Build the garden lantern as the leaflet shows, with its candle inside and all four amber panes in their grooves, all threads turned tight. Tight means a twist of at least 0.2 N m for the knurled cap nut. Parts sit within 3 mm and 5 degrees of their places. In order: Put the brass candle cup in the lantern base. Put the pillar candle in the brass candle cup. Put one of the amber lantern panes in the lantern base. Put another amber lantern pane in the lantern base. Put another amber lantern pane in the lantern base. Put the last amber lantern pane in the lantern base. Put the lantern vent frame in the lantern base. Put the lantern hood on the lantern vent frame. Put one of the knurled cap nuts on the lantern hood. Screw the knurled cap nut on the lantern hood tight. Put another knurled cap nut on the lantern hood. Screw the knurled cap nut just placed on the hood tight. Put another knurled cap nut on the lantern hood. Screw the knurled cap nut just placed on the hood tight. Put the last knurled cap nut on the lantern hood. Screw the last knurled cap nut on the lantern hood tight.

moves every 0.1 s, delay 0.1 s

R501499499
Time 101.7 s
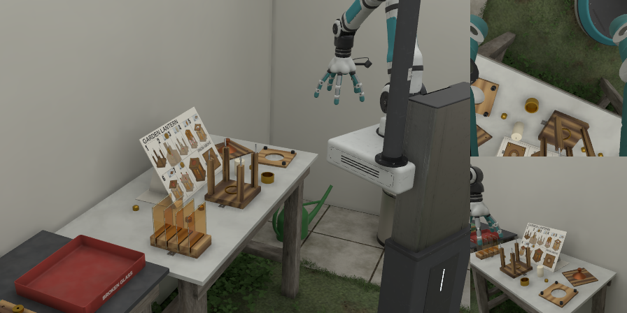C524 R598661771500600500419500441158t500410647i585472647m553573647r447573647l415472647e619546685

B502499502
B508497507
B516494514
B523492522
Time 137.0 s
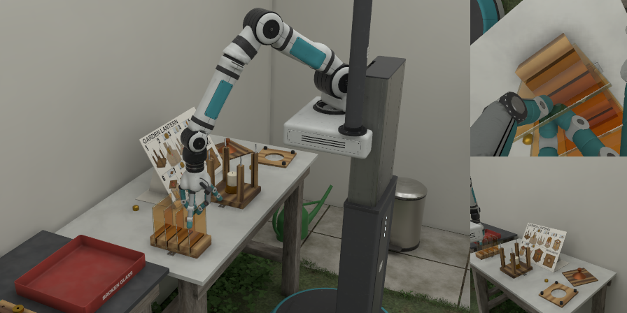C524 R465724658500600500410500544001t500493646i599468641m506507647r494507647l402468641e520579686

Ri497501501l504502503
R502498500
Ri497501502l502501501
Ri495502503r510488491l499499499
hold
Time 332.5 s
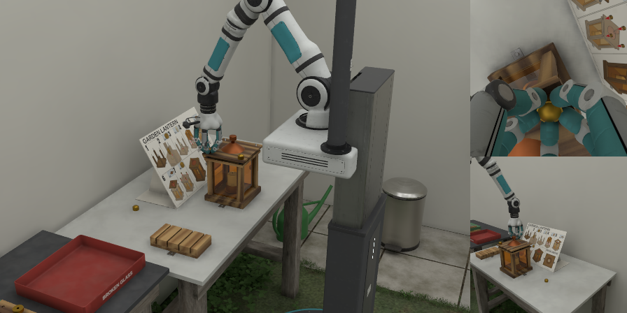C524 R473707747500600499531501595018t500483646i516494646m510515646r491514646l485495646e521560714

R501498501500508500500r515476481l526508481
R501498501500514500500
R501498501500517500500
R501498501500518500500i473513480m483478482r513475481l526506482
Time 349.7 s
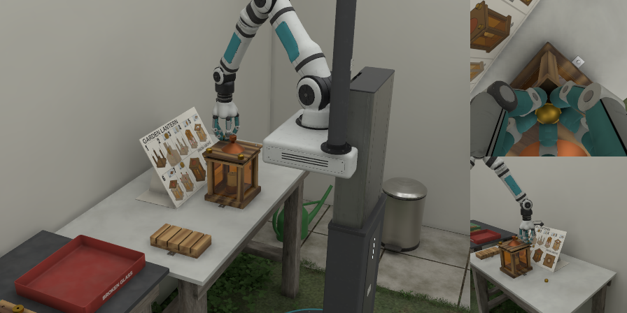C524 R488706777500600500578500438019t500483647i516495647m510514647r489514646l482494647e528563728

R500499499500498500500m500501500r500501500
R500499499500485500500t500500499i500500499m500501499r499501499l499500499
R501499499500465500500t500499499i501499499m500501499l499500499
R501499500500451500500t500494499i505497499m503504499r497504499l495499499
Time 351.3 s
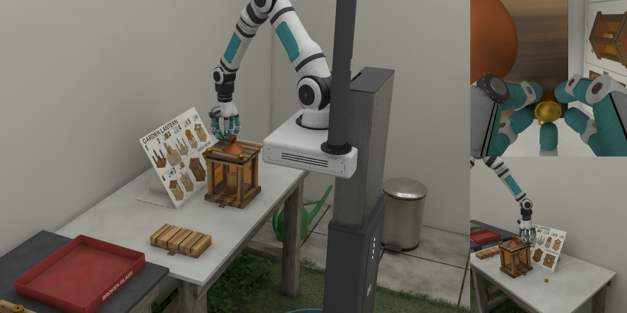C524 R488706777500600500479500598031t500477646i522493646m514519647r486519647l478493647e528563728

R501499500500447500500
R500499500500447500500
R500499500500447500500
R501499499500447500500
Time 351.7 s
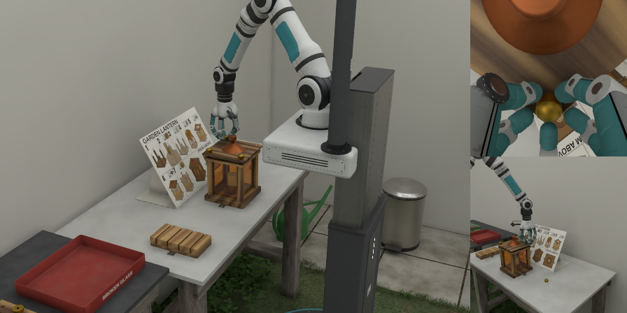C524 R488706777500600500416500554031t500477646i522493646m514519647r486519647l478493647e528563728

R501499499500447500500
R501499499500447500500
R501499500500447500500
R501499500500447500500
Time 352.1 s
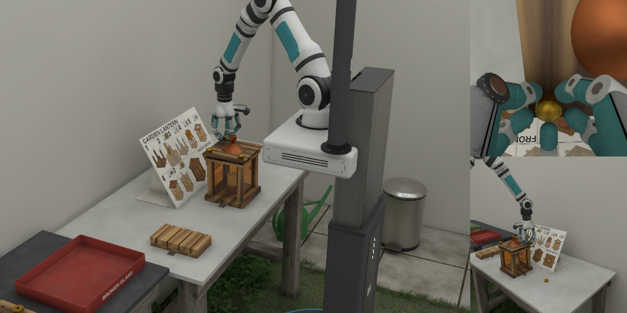C524 R487706777500600500403500477031t500477646i522493646m514519647r486519647l478493647e528563728

R501500500500447500500
R501500499500447501500
R501499499500447501500
R501498499500447500500
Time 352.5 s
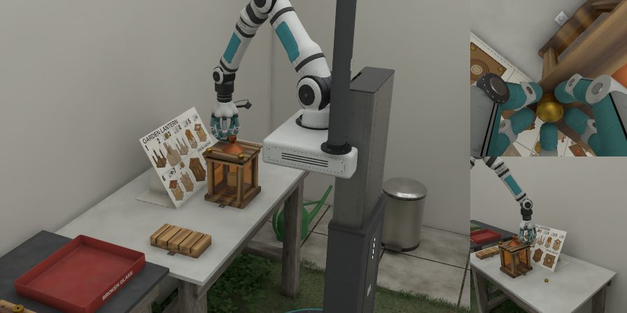C524 R487706777500600500448500414031t500477646i522493646m514519647r486519647l478493647e528564728

R501499500500447500500
R501499500500447500500
R501499500500453500500
R501499499500473501500
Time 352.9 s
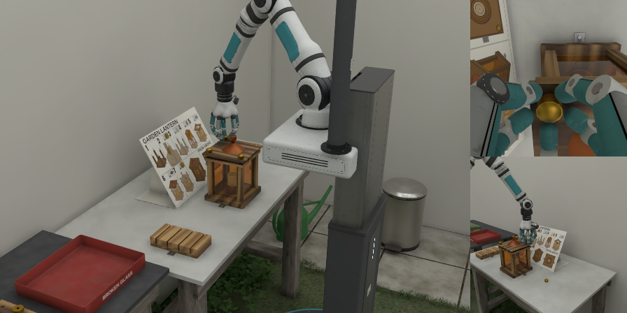C524 R487706777500600499525499403031t500477646i522493646m514519647r486519647l478493647e528563728

hold
hold
hold
Rt500502500i498500500m498498500r501498500l503501500
R501499500501505500500t500506500i495502500m496495500r503495500l505502500
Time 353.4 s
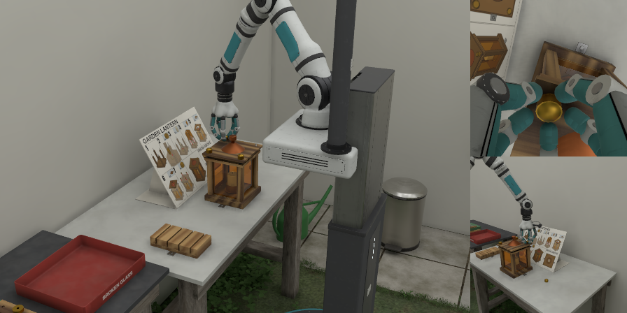C524 R488706777500600499547500412031t500477646i522493646m514519647r486519647l478493647e528563728

R501499500501523500500t500509500i492503500r505493500l505502500
R501499500500542500500t500505500i496502500m496495500r503496500l505502500
R501499500499551500500t500501500m496495500l506502500
R501500499500553500500t500503498i495502497m496495497r503495497l506501497
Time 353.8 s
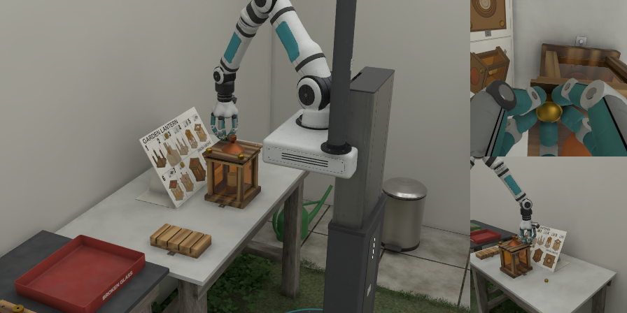C524 R488705777500600500516500401021t500483647i518494647m511515648r489516648l482495647e528563728

R501500499500553500500t500508496i489504494m492490493r507490494l511502494
R501500499500553500500t500512493i484506490m489486488r510486490l516504489
R501500500500554500500t500511494i485506491m490487490
R501499500500553500500r509488492l515504491
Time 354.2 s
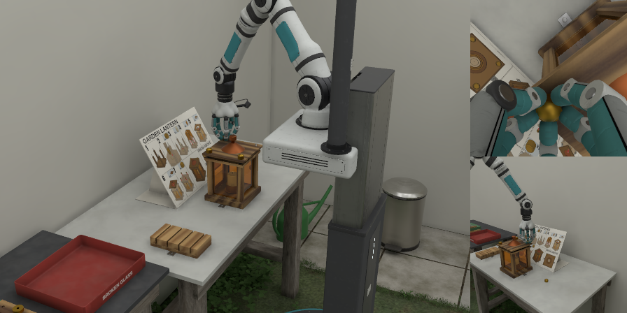C524 R488706777500600500441500420019t500483646i517494646m511514647r489514647l483495647e528563728

R501499500500553500500
R500499500500553500500l515503492
R500499500500553500500
R500499500500553500500
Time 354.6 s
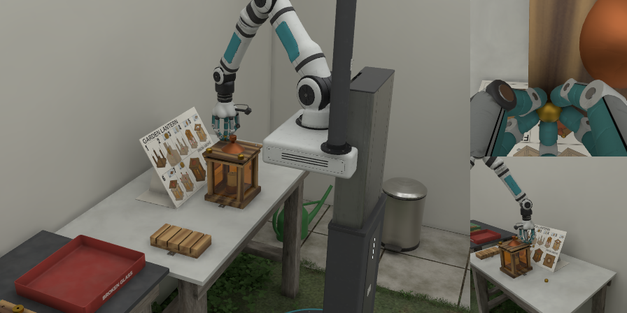C524 R488706777500600500401500486018t500483646i517494646m511514647r490514646l484495646e528563728

R500499500500553500500
R501499500500553501500
R501499500500554501500
R501499500500554500500
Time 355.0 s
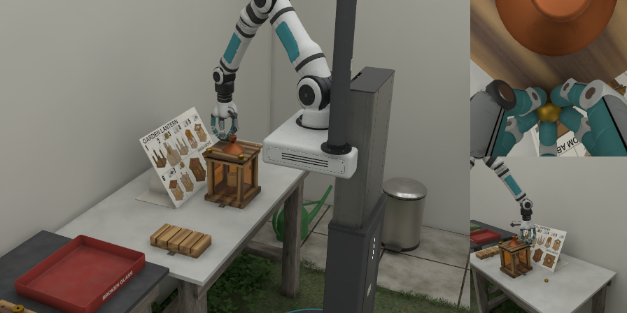C524 R488706777500600500421500561018t500483646i517494646m511513647r490514646l484495646e528563728

R501499500500553500500
R501499500500553500500
R501499500500553500500i486507491m490488491r509489492l515502491
R501499500500553500500
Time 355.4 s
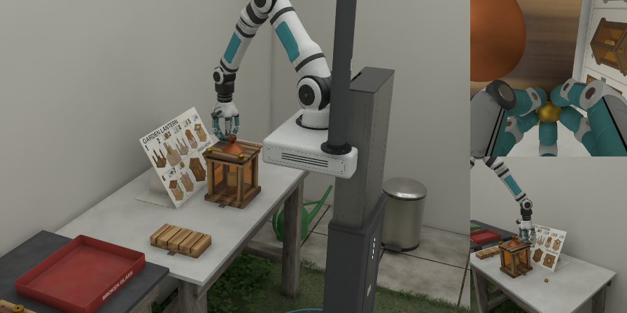C524 R488706777500600500489500599018t500483646i517494646m511513647r490514646l484495646e528563728

R501499500500553500500
R501499500500553500500
R501498500500553500500
R501498500500553500500
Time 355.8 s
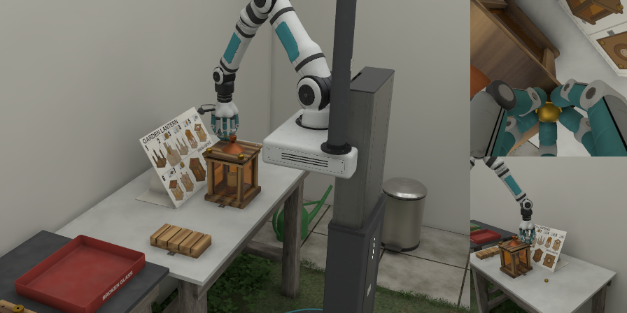C524 R488706777500600499563500578018t500483646i517494646m510514646r489514646l483495646e528564728

R501499500501553500500
R501499500501553500500
R501498500500553500500
R501498500500553500500
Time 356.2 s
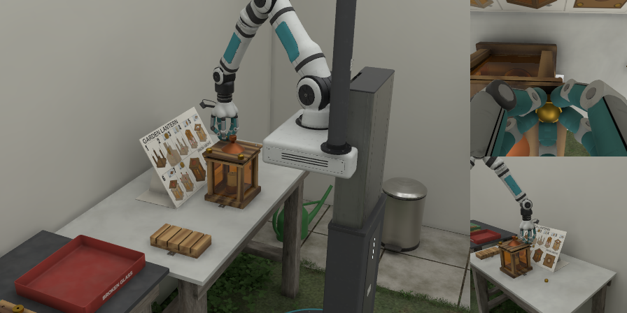C524 R488706777500600500600500510018t500483646i517494646m510514646r489514646l483495646e528564728

R501499500500553500500
R501499500500540500500
R501498500500518500500
Rt500509495i489505494m492490493r509491493l514501493
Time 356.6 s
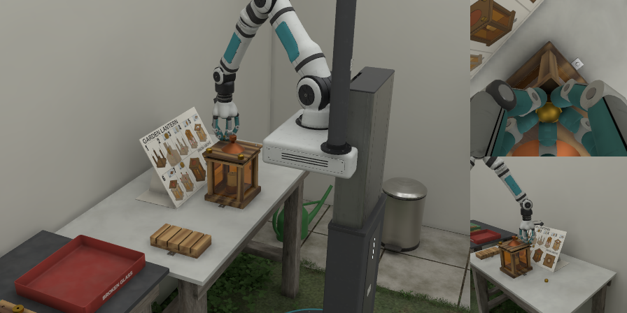C524 R488706777500600499581500441018t500483646i517494646m510514646r489514646l483495646e528564728

Rt500507497i491505496m493492495r508493495l511501495
Ri491504496m494492495
Rt500503499i496502498m497496498r504496498l505500498
Rt500500499i500500499m500499500r500499500l500500499
R501499500500499500500m500500499r500500499
R501499500500498500500t500499499i500500499m500500499r500500499l500500499
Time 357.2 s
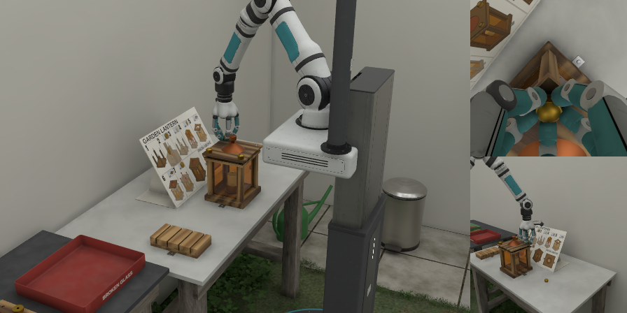C524 R488706777500600500579500439020t500483647i518494647m511515647r488515647l482494647e528564728

R501499500500485500500t500499500i501500500m500500499r500501499l499500500
R501499500500464500500t500498500m501501500r499501500l499499500
R501499499500451501500t500496500i504498500m503503500r498504500l496498500
R501499499500448501500t500496500i503499500m503504500l497499500
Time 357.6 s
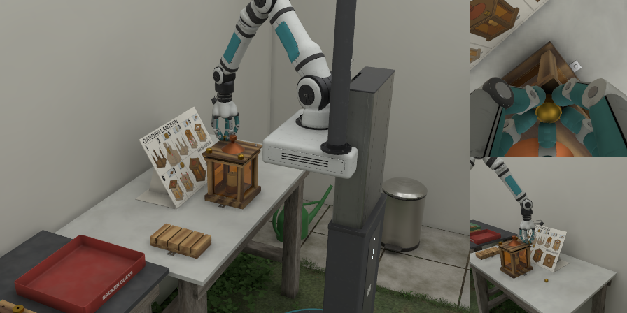C524 R488706777500600500592500462024t500481646i518494646m511516647r487516647l481494647e528564728

R502500500500447500500t500498500r499502500
R501500500500447500500t500499500m501502500r500501500
R501499499500447500500t500499500i501500500
R501499499500447500500
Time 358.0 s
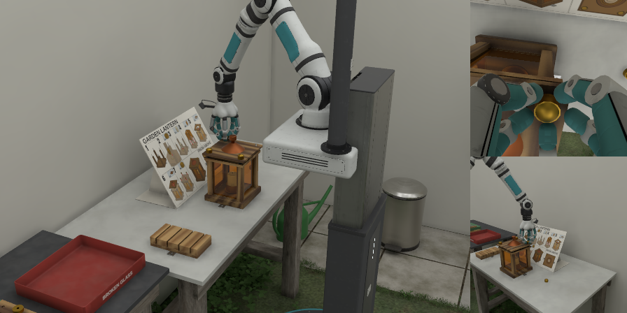C524 R488706777500600500592500538031t500478646i521493646m514520647r485519647l478493647e528564728

R501499499500447501500l499500500
R501499500500447501500
R501499500500447500500
R501499500500447500500
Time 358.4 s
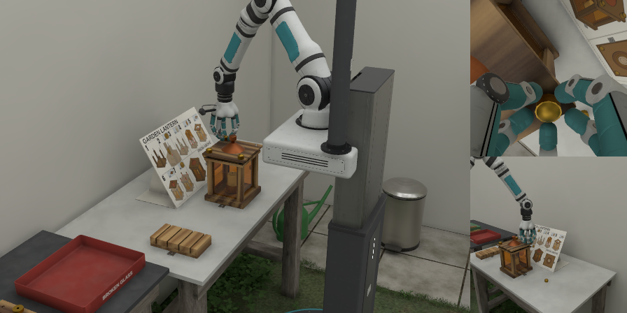C524 R488706777500600500537500593031t500477646i522493646m514520647r486519647l478493647e528563728

R501499500500447500500
R501499500500448500500
R501500499500448500500
R501500499500447500500
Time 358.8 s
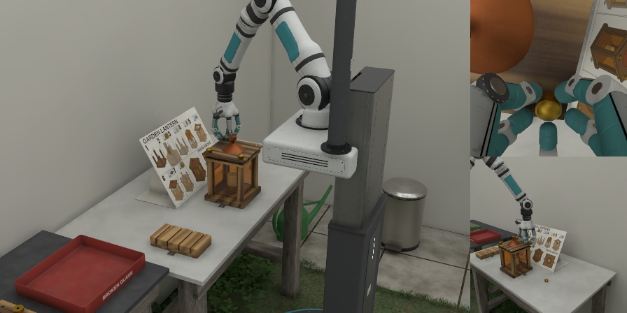C524 R488706777500600500460500592031t500477646i522493646m514520647r486519647l477493647e528563728

R501499499500447500500
R501499500500447501500
R501499500500447501500
R501499500500447500500
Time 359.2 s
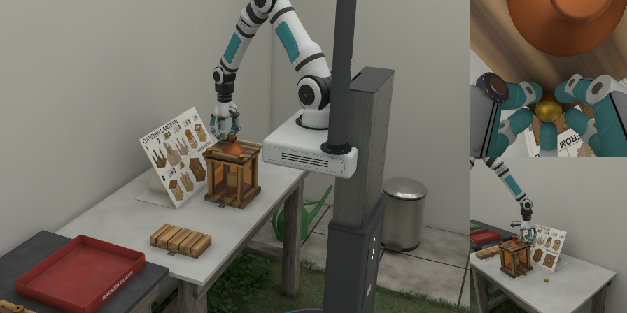C524 R488706777500600500407500536031t500477646i522493646m514520647r486519647l477493647e528563728

R501499499501447500500
R501499499501447500500
R501499500500447500500
R500499500500447500500
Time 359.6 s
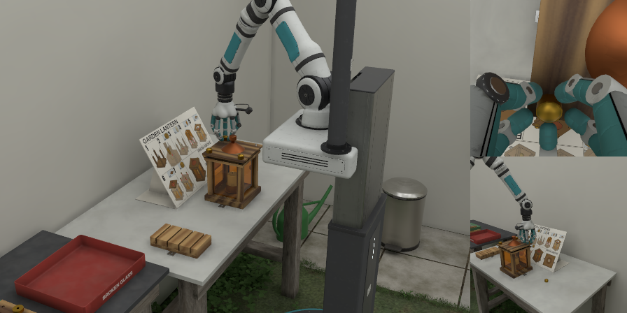C524 R488706777500600500409500458031t500477646i522493646m514520647r486519647l477493647e528563728

R501500500500448500500
R501499499500448500500
R501499499500447500500
R501499499500447500500
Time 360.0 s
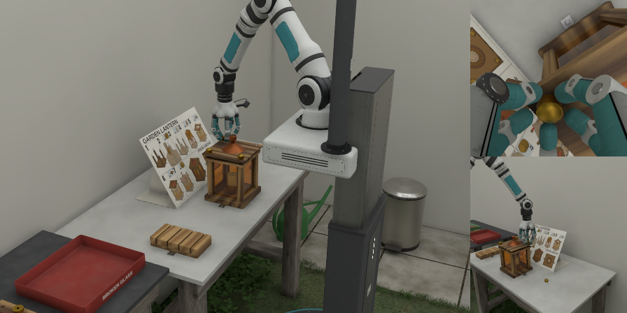C524 R488706777500600500465500406031t500477646i522493646m514520647r486519647l477493647e528564728

R501499500500447500500
R501499500500454501500
R501500500500473501500
hold
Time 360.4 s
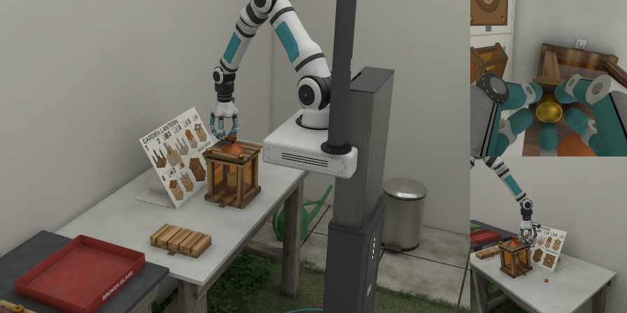C524 R488706777500600500539500408031t500477646i522493646m514520647r486519647l477493647e528563728

R501499499
hold
Rt500502500i499500500m499498500r502498500l502500500
R501499500500501500500t500505500i495501500m497495500r504495500l506501500
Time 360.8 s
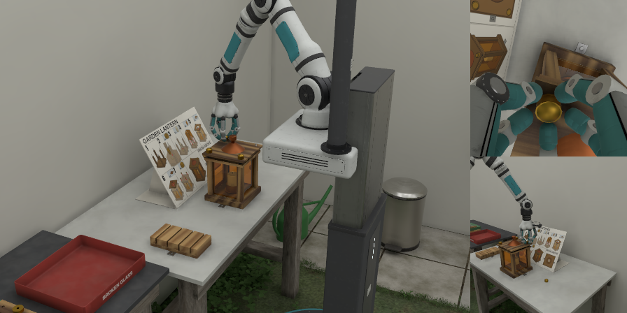C524 R488706777500600500546500411031t500477646i522493646m514520647r486519647l477493647e528563728

R501499500500508500500t500508500i492503500m495492500r506493500l509503500
R501499500500527500500t500504501i494502501m497495500r503496500l505502500
R501499500500545500500t500500501i496502500m496495499r500499499l505502499
R501500500500552500500t500503498i497501498m496496497r503494497l505501497
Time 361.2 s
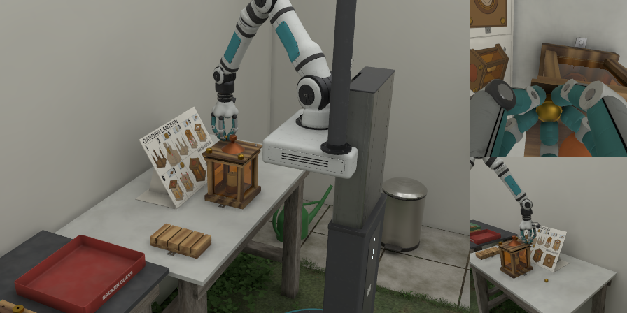C524 R488706777500600500521500402022t500481647i517494647m512515648r489516648l482495647e528563728

R501500500500553500500t500507496i491503494m493492494r506489494l510502494
R501500500500553500500t500511494i487505491m490487491r510485491l515504491
R501499500500553500500t500511494i486506491m489487491r510484490l516504491
R501499500500553500500
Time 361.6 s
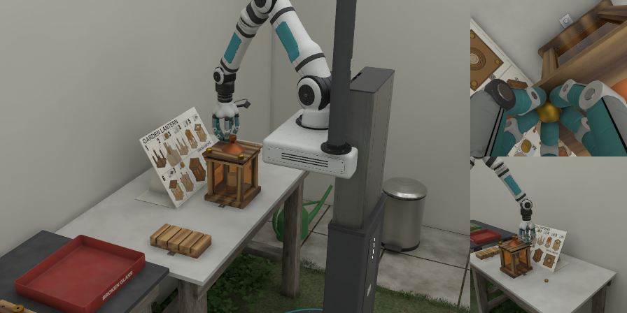C524 R488706777500600500445500417019t500483646i516494646m511514647r491515647l484495646e528563728

R500499500500553500500i487506492r508485490
R501499500500553500500r508485491
R501499500500553500500
R501499500500553500500
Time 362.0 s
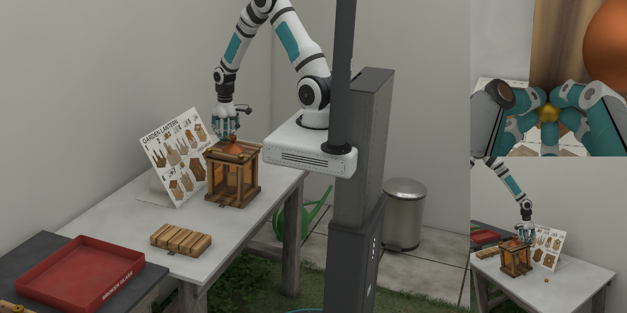C524 R488706777500600500402500481019t500483646i516494646m511514647r491515647l484495646e528563728

R501499500500553500500
R501499500500554500500i487507492r507484491
R501499500499554500500
R501499500499553500500
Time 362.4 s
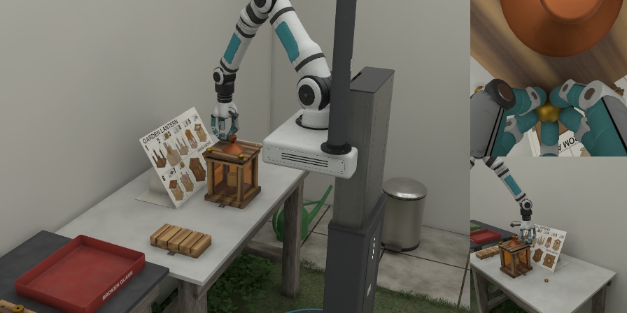C524 R488706777500600500418500557019t500483646i516494646m510514647r490515647l484495646e528563728

R501499500500553500500
R501499500500553500500
R501499500500553500500
R501499500500553500500
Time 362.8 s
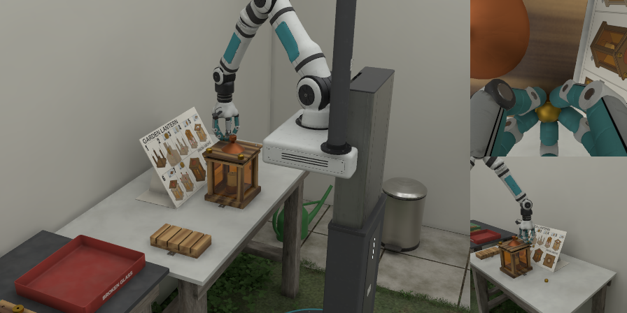C524 R488706777500600500483500599019t500482646i516494646m510513647r490515647l484495646e528564728

R501499500500553500500
R502498500500553500500
R502498500500553500500
R501499500500553500500
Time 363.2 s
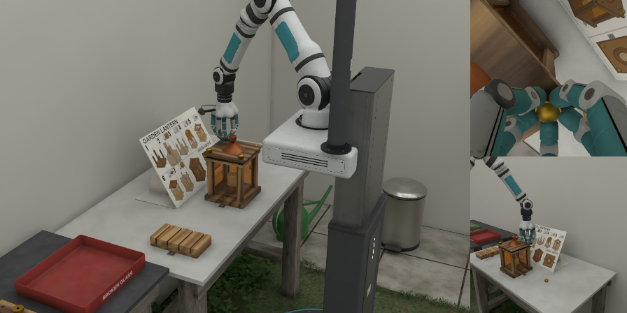C524 R488706777500600500559500581019t500482646i516494646m510513647r490515647l484494646e528564728

R501499499500553500500
R501498499500553500500t500511494i488508492m490489492r506484491l516503491
R501499499500553500500
R501499499501553500500
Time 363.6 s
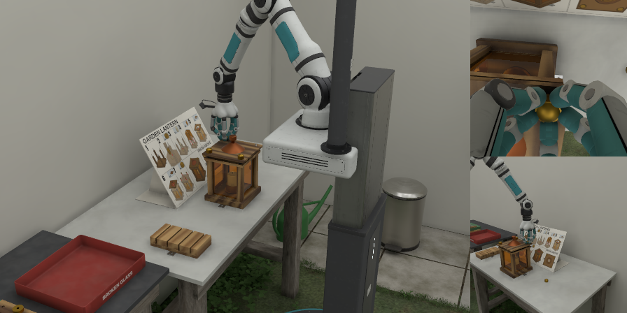C524 R488706777500600499599500515019t500482646i516495646m510514647r490514647l484494646e528564729

R501498499501553500500
R501498499500552500500i488506493m492487492r508485491l515505492
R501499499500536500500
hold
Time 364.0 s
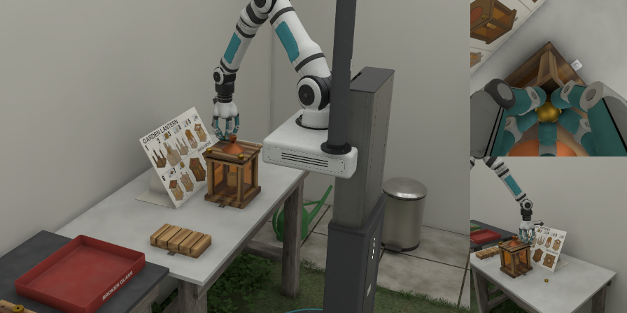C524 R488706777500600500582500443019t500482646i516495646m509514647r489514647l484493647e528564728

R501498499500503500500
Ri487505492m492487492l515506491
Rt500510495i489504494m493489493r507488493l513505493
R501498499500499500500t500504498i495502497m497495497r503495497l506502497
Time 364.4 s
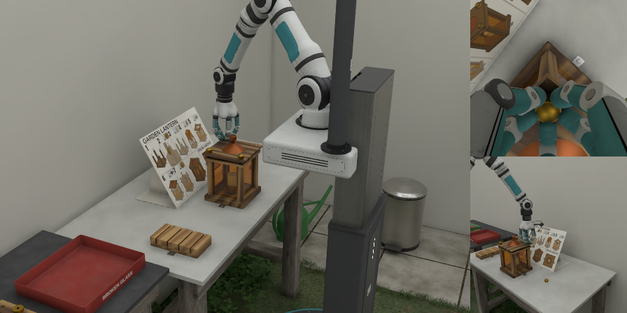C524 R488706777500600500578500438019t500482646i516495646m509514647r489514647l484494647e528564728

R501499499500498500500t500499500i500501500m500501500r499500500l500499500
R501499500500498500500i501500500l499500500
R501499500500497500500t500499500i501500500m500501500r500501500l499500500
R500499499500481500500m501500500r500501500
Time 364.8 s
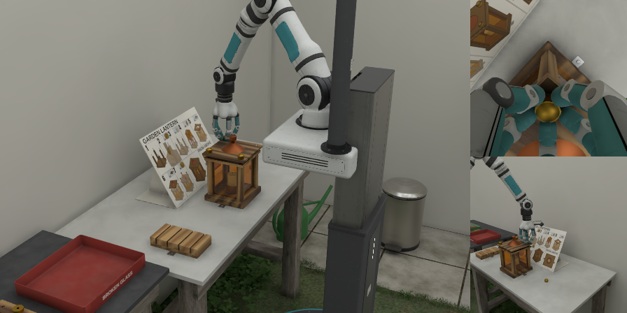C524 R488706777500600500580500440023t500480647i517494646m510516647r488515647l482493647e528564728

R500499499500461500500t500498499i502500499m502501499r499502499l498500499
R501499500500450501500t500496499i504499499m503503499r498503499l496499499
R501499500500447501500t500497500m503503499
R501499499500447500500r498502500l497499500
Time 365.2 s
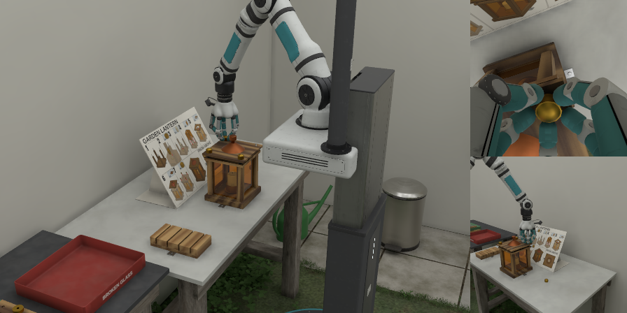C524 R488706777500600499600500493027t500478646i520494645m512517646r487517646l480492646e528564728

R501499499501447500500i502499501
R501499500500447500500r500501500l499500500
R501499500500447500500
R501500500500447501500l500501500
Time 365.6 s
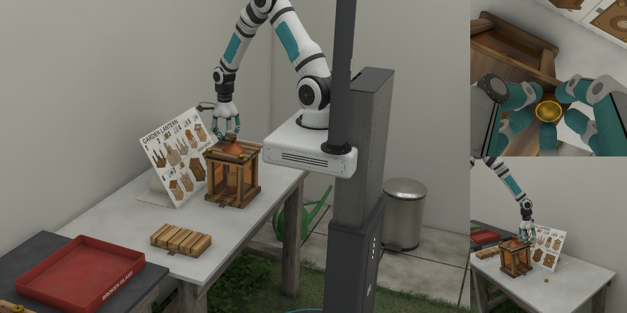C524 R488706777500600500575500567031t500477647i522493646m514520646r486519646l478492646e528563728

R501500499500447501500
R501499500500447500500
R501499500500447500500
R501499500500447500500
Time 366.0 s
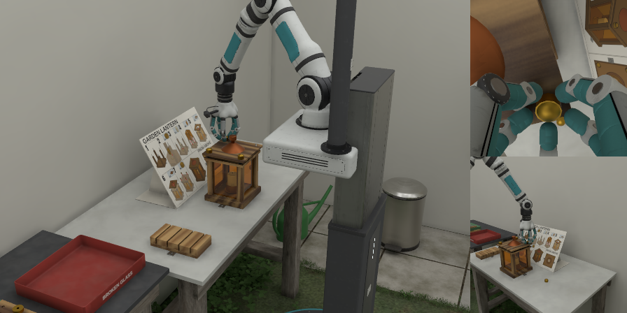C524 R488706777500600500505500600031t500477647i522493646m514520646r486519646l478493646e528563728

R501499499500447500500
R501499499500447500500
R501499500500447500500
R501499500500447500500
